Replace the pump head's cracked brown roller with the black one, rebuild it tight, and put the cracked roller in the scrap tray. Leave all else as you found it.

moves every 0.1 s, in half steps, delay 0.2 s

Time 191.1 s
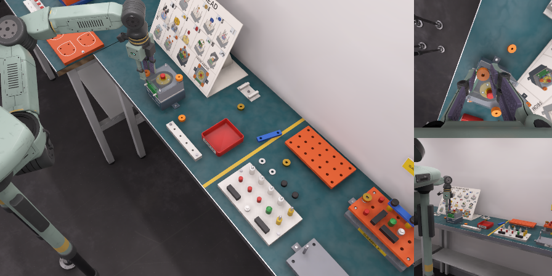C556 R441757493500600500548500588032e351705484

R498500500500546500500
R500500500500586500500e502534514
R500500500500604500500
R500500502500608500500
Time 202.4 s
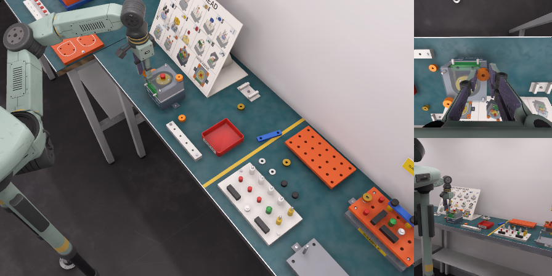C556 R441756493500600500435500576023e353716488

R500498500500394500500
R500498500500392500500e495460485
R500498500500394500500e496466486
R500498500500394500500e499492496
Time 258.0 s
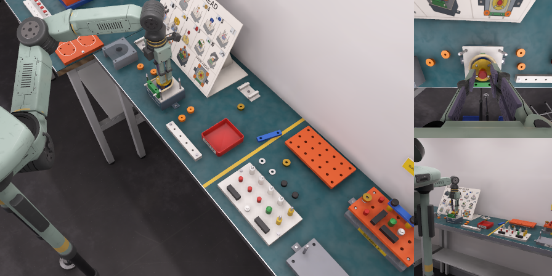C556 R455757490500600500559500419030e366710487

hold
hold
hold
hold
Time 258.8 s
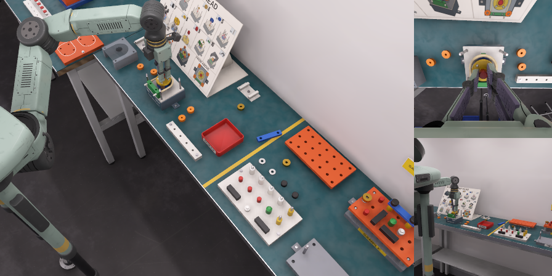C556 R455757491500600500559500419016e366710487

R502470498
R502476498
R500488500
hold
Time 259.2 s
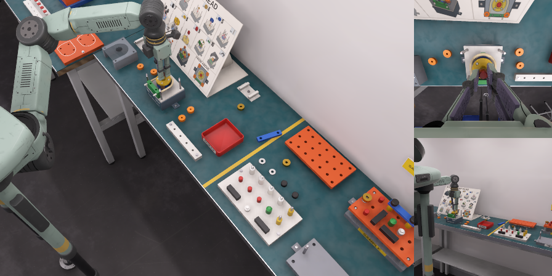C556 R455754490500600500559500419016e366708487

hold
hold
R500492510500500500508
R498484525
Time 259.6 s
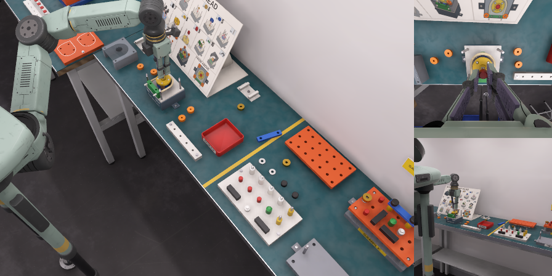C556 R455752490500600500559500419016e366707486

R494486550
R490496575
R488502589
R489508595
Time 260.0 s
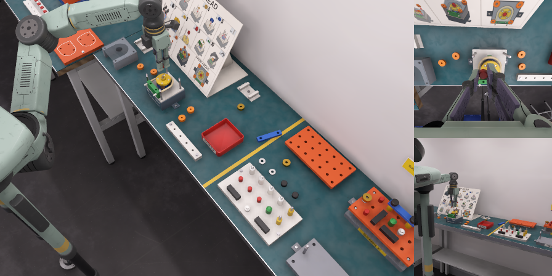C556 R454749498500600500559500419016e366707486

R490524591
R491542582
R492568562
R496584539
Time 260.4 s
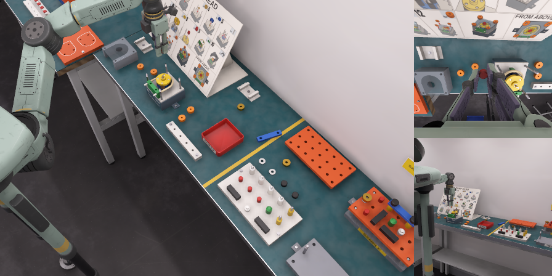C556 R451753518500600499559499419016e369710487

R499586518
R499580504
R500564500
R500550500
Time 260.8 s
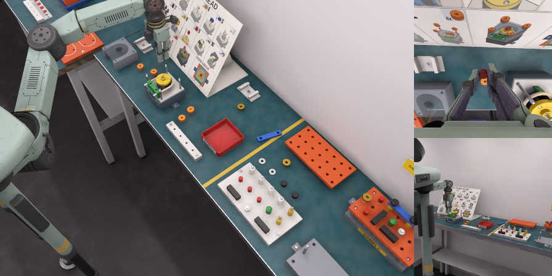C556 R450771526500600500559500419016e369719490

R500534500
R500522498
hold
R500502500
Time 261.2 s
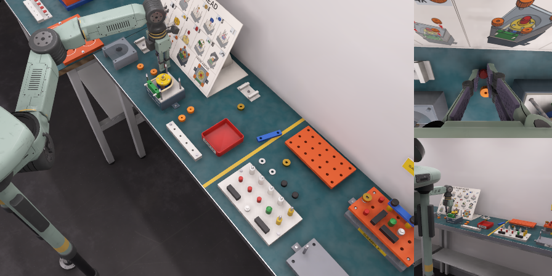C556 R450781525500600500559500419016e367724491

hold
hold
R500502500500500500514
hold
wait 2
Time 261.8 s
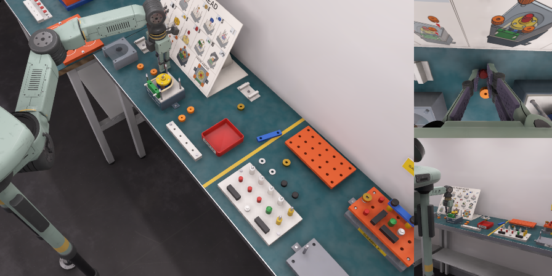C556 R450781525500600500559500419017e367725491

hold
hold
R500494500
R500484500
R500472500
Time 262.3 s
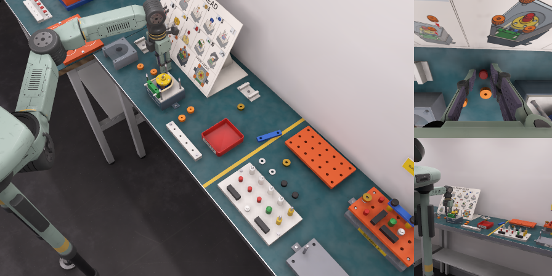C556 R450782525500600500559500419030e367725491

R500466500
R500470500
R500476500
R500484500
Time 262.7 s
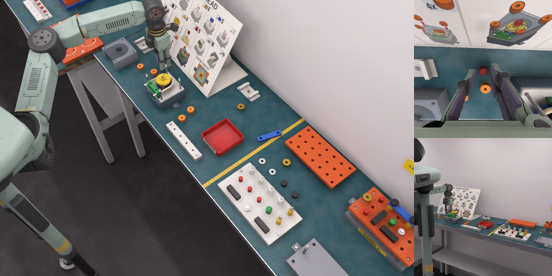C556 R450776525500600500559500419030e367722491

hold
hold
hold
R500484500500500500534
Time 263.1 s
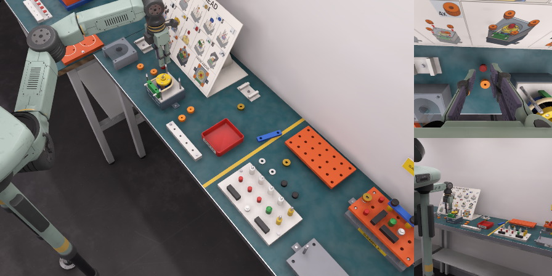C556 R450773525500600500559500419030e368721490

R500462500
R500438498
R501422492
R503416471
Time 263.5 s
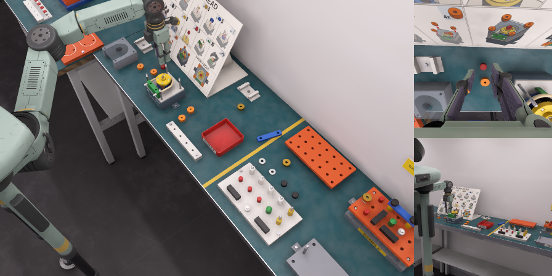C556 R450769525500600500559500419037e368719490

R506424448
R511446427
R512470411
R513488403
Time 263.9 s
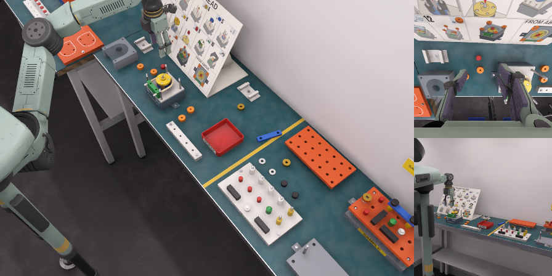C556 R451751519500600500559500419064e369710487

R513500403
R511522417e496506503
R508542438e497520509
R505554467
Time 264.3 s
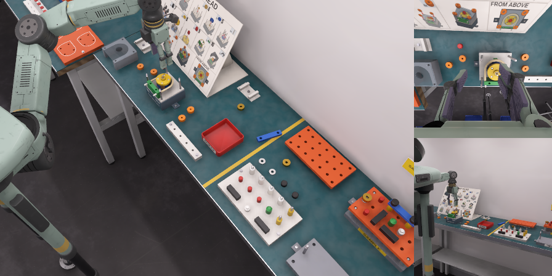C556 R454747499500600501559501419064e366705485

R500552490
R500538500
R500524500
R500512500
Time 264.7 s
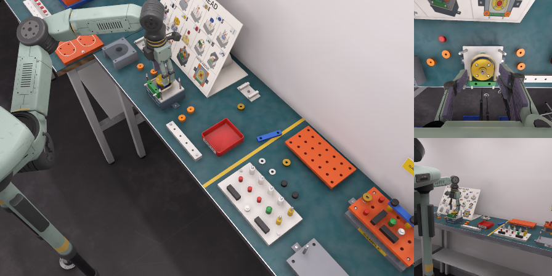C556 R455757490500600500559500419064e366710487

R500506502
hold
R500500500
hold
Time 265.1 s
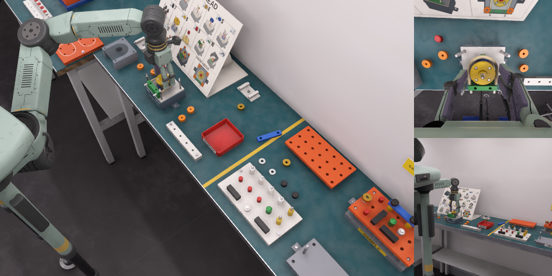C556 R455761490500600500559500419064e365712488

hold
hold
R500500500500500500476
hold
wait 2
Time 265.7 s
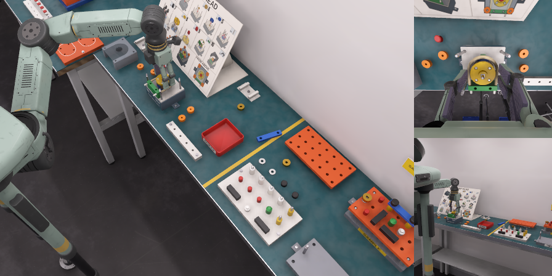C556 R455761490500600500559500419061e365712488

hold
hold
hold
hold
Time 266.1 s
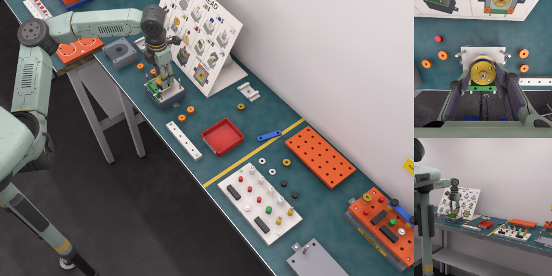C556 R455761490500600500559500419050e365712488

R500494500
R500482500
R500470500
R500466500
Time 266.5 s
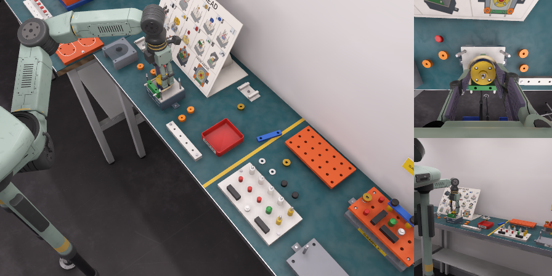C556 R455760490500600500559500419050e365711488

R494466503
R484460511
R461466523
R435484537
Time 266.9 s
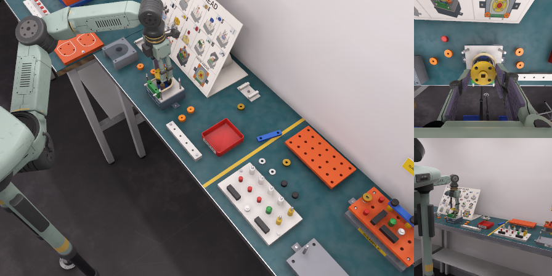C556 R454752491500600500559500419050e365708487

R421498547
R413504553
R417516550
R423532547
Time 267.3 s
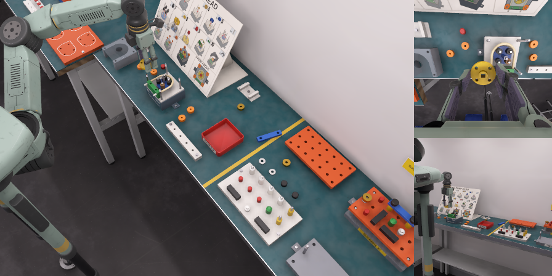C556 R439749500501600500559500419050e354707485

R437554539
R454576528
R474586516
R489588506
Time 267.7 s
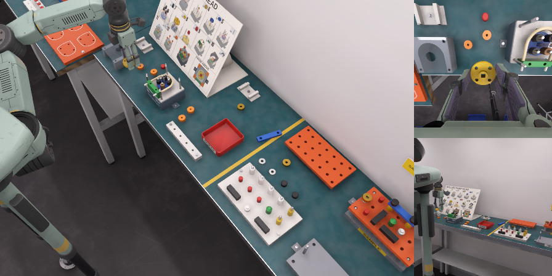C556 R424758509500600500559500419050e339713484

R498578500
R500560500
R500542500
R500528500e496522503
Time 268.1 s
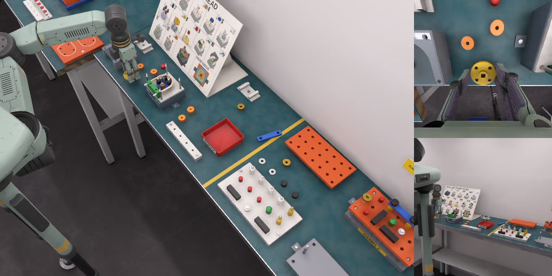C556 R421776510500600500559500419050e335722485

R500514500
R500506500
hold
hold
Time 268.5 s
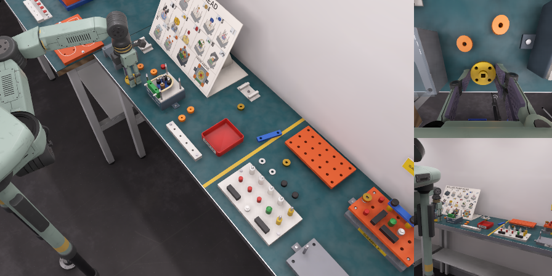C556 R421781510500600500559500419050e335726485

R500502500500500500514
hold
hold
hold
hold
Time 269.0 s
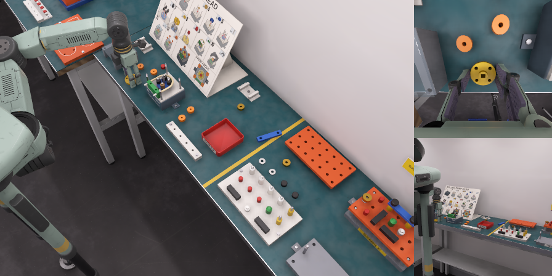C556 R421782510500600500559500419057e335726485

hold
R500490500
R500474500
R500448500
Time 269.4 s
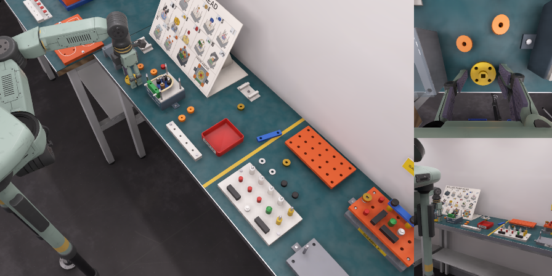C556 R421782510500600500559500419064e335726485

R500424500
R502410498
R507402495
R522404486
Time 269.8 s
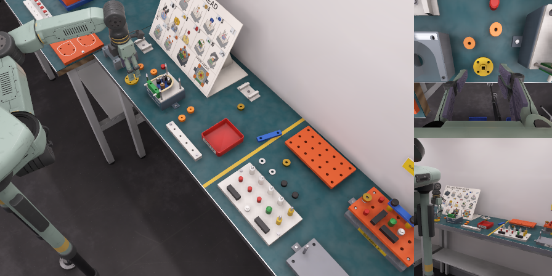C556 R421769510500600500559500419064e335721484

R542418473
R562438460
R575466449
R582484446
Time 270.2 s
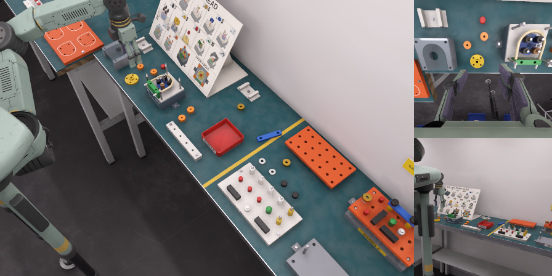C556 R428749506500600500559500419064e341710483

R584496446
R577506449
R560516460
R540524473
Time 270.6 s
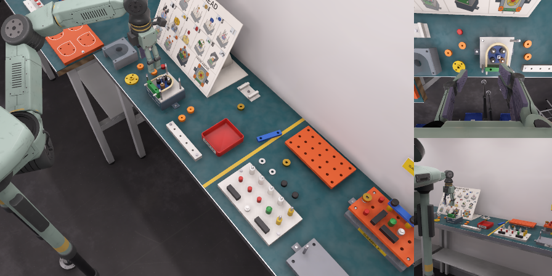C556 R446746494499600500559500419064e357705485

R518526487
R504522497
R500512500
hold
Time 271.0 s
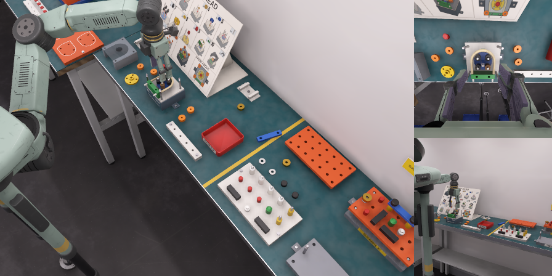C556 R453751489500600500559500419064e365705486

R500500500
hold
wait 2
R500502498501538496460
R501502496503576491460
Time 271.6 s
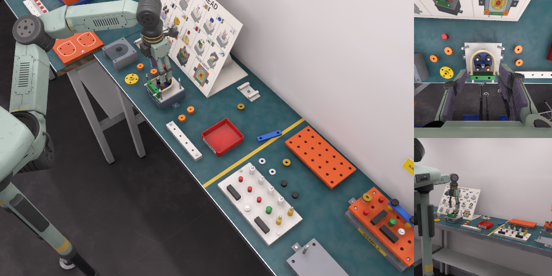C556 R453752489500600500559500419064e364706486

R501504496503588491460
R501502496501588492463
R503504493498590490500
R501504494498590490500
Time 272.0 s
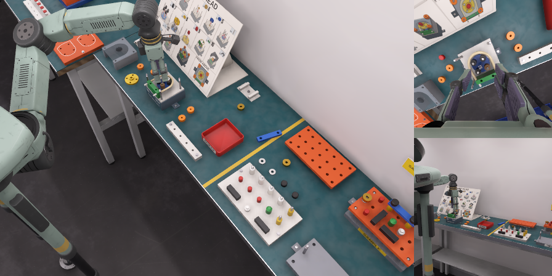C556 R454752488505600500509500400045e362711487

R501504494496590490500e497518505
R503504493495590493500
R503504493495590493500e506504501
R501508492493590493500e508502501
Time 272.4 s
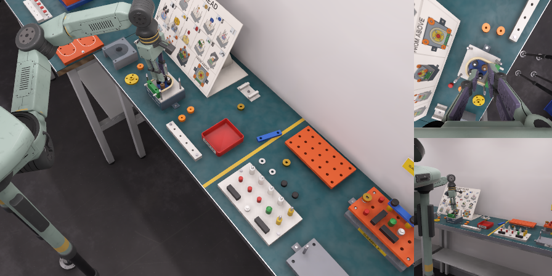C556 R454753487510599492444499417020e361718489

R499510494493584495500e514496500
R501516494493578497500e518500501
R501520496496546499500e512508502
R500524498
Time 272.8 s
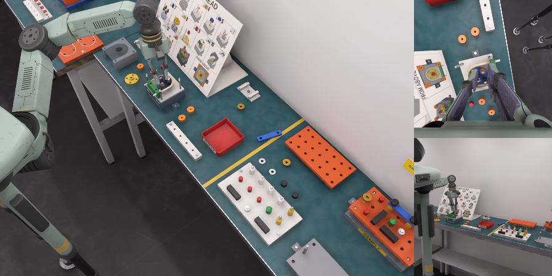C556 R454755486506598482405500469020e363719490

R500516500500502500500
R500506500
R500502500
hold
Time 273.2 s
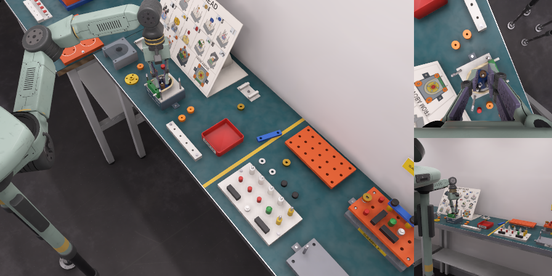C556 R454759485503598479401500483020e365720490

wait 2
R500506500
R500512500
R500516500
R500514500
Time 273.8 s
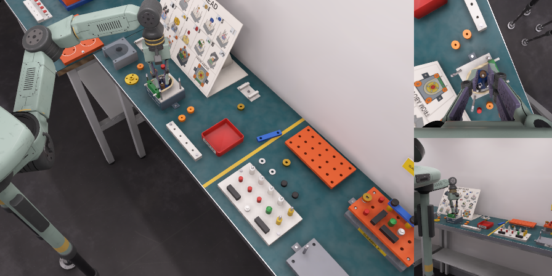C556 R454759485503598480402500483020e365721490

R500508500
hold
hold
R500500500500500500488
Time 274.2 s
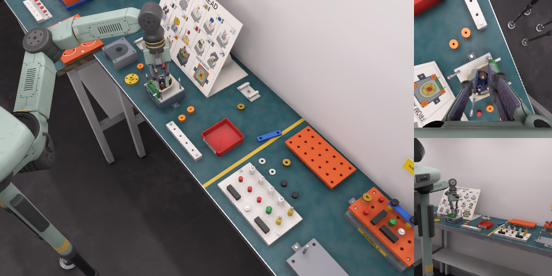C556 R454762485503598479402500483020e364722491

hold
hold
hold
hold
hold
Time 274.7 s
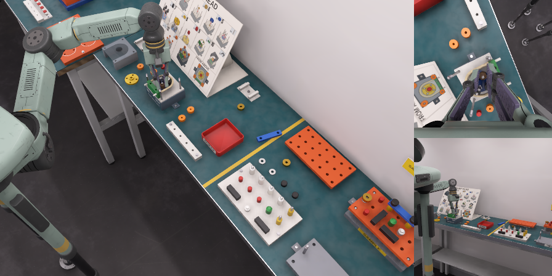C556 R454762485503598479402500483015e364722490

R500498500
R500490500
R500478500
R500470500
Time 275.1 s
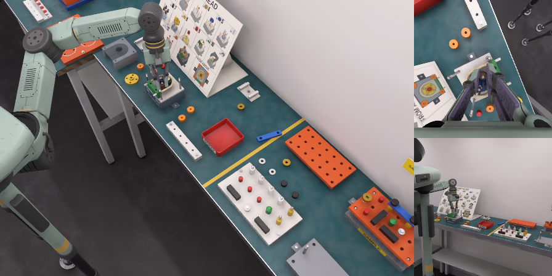C556 R454762485503598479402500483014e364722491

R500470500
R500466500500504500500
R504462497500512500500e511468492
R525468480500526500500e533458489
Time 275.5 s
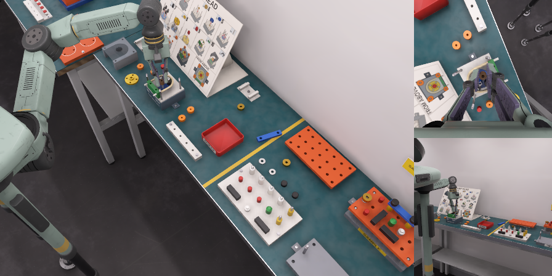C556 R454756485503598479402500483014e365719490

R550478461500540500500e565470489
R570488446500548500500e585486488
R580498441500548500500e599496484
R583508436500552500500e604506479
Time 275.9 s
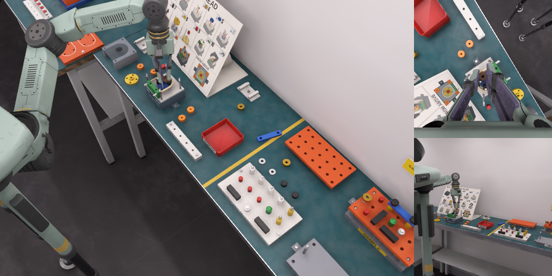C556 R460749481500598479400500502014e373713488

R579518439502556498500
R568542446500560498500e583504472
R554568459500564500500e567510475
R536584474500562498500
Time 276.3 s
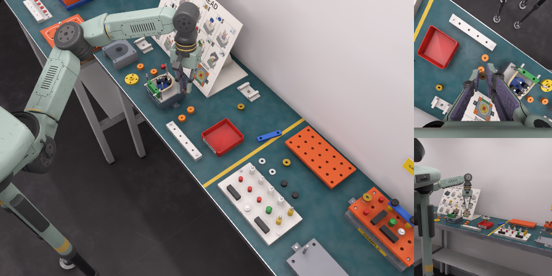C556 R478751467491598481409500541014e396713483

R518590487500552498500e524540500
R505578495500532498500e506514501
R500560498502514498500
R498540500
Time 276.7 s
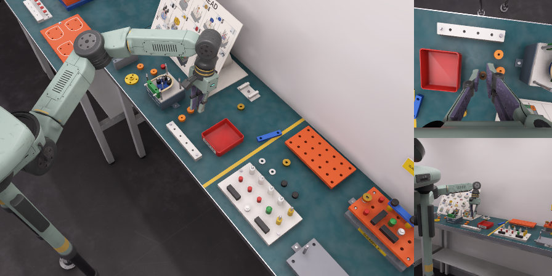C556 R486768461483598486436500577014e407719480

R500526502
R500514502
R500504500
hold
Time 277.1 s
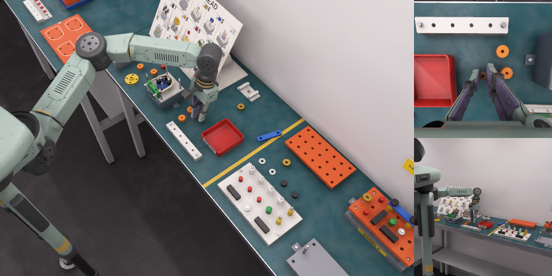C556 R486778461483598488441500581014e407721481

hold
R500500500498500500516
hold
hold
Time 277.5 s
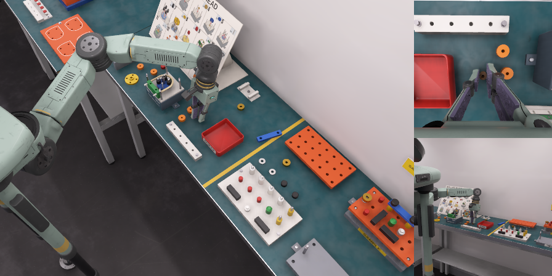C556 R486779461483598488441500581014e407721481

hold
hold
hold
R500494500
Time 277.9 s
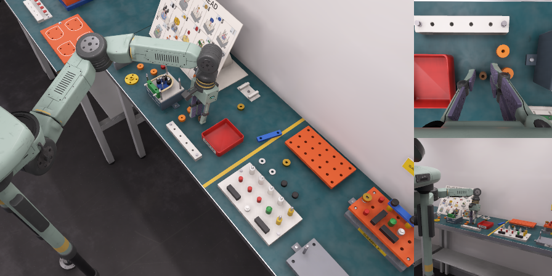C556 R486779461483598487441501581030e407722481

R500480500
R500460500
R500440500
R500424500
R500416500
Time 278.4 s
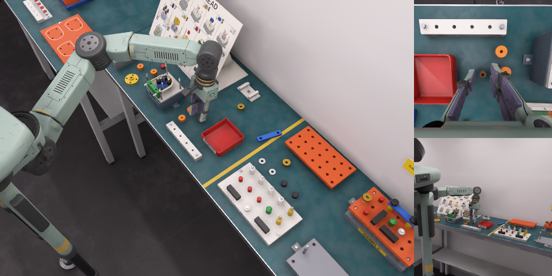C556 R486774461483598487441500581030e407719480

R500416500
R500428500
R500442500
R500460500
